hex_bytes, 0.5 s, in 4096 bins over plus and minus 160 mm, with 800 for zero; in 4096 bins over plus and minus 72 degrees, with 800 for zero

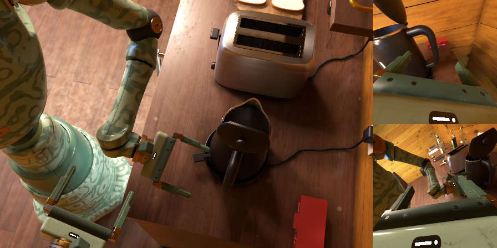R -175 710 164, 32 19 93, 90 25 -36, 110. L 7 899 242, 92 23 -33, -40 38 -84, 110. Camera 1045, -1 93 38, 100 2 0

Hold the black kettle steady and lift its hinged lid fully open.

8008008018008008000008007FD5B27F67FB801000
